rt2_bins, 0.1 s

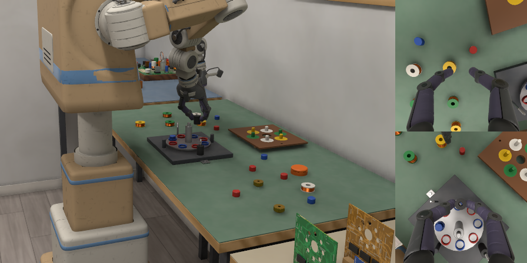R 346 44 92, 36 33 -88, 68 -73 0, 16, tips 0 -17 145, 0 15 145. L 447 211 67, 17 -5 -98, -27 -96 0, 31, tips 0 24 146, 0 -23 147. Base. Camera -310 -1436 543, 39 87 -30, 92 -40 3

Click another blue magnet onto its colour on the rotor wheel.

0 121 135 130 127 128 141 252 128 128 128 128 128 128 142 140 126 128 129 132 194 128 128 128 128 128 128 128 128 128
